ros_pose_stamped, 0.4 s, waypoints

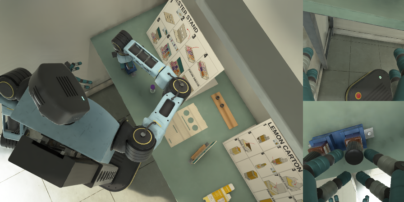R 417 26 899, -1 3 -100, -77 -64 -1, 28, tips 19 -22 130, 19 23 131, -19 11 127, -19 -11 127. L 290 211 801, 54 -54 -64, -55 -81 21, 112, tips 19 66 131, 19 -66 131, -19 -66 131, -19 66 131. Base. Camera 5 -304 2177, 22 10 -97, 43 -90 0
right_pose: {position: {x: 0.4172, y: 0.0261, z: 0.8995}, orientation: {x: -0.905, y: 0.426, z: 0.012, w: 0.009}}
right_gripper: {position: 0.0284}
right_thumb: {thumb_x: 0.0185, thumb_y: -0.0217, thumb_z: 0.1301}
right_index: {index_x: 0.0186, index_y: 0.0229, index_z: 0.1307}
right_middle: {middle_x: -0.0186, middle_y: 0.0111, middle_z: 0.1267}
right_ring: {ring_x: -0.0186, ring_y: -0.0113, ring_z: 0.1268}
left_pose: {position: {x: 0.2903, y: 0.2107, z: 0.8014}, orientation: {x: 0.878, y: -0.226, z: 0.365, w: 0.213}}
left_gripper: {position: 0.1117}
left_thumb: {thumb_x: 0.0186, thumb_y: 0.0661, thumb_z: 0.1310}
left_index: {index_x: 0.0186, index_y: -0.0661, index_z: 0.1310}
left_middle: {middle_x: -0.0186, middle_y: -0.0661, middle_z: 0.1310}
left_ring: {ring_x: -0.0186, ring_y: 0.0661, ring_z: 0.1310}
base: {forward: 0.0000, left: 0.0000, turn_left: 0.000}

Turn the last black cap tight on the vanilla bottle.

right_pose: {position: {x: 0.4132, y: 0.0221, z: 0.9000}, orientation: {x: -0.961, y: 0.276, z: 0.014, w: 0.006}}
right_gripper: {position: 0.0299}
right_thumb: {thumb_x: 0.0184, thumb_y: -0.0220, thumb_z: 0.1301}
right_index: {index_x: 0.0186, index_y: 0.0234, index_z: 0.1304}
right_middle: {middle_x: -0.0186, middle_y: 0.0223, middle_z: 0.1309}
right_ring: {ring_x: -0.0186, ring_y: -0.0223, ring_z: 0.1309}
left_pose: {position: {x: 0.2902, y: 0.2108, z: 0.8014}, orientation: {x: 0.878, y: -0.226, z: 0.365, w: 0.213}}
base: {forward: -0.0001, left: 0.0001, turn_left: 0.000}
